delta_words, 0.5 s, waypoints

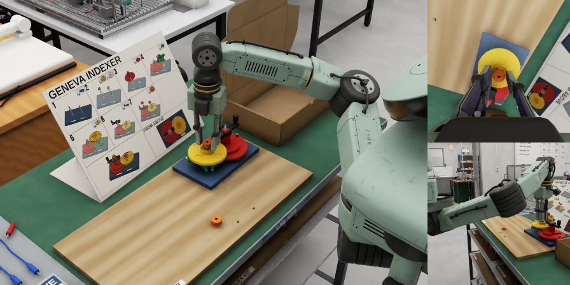R -16 816 1132, 0 100 0, -95 0 32, 30. Base. Camera 926, 0 59 81, 100 0 0

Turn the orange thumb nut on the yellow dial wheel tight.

R right 0 ccw 63 close 1
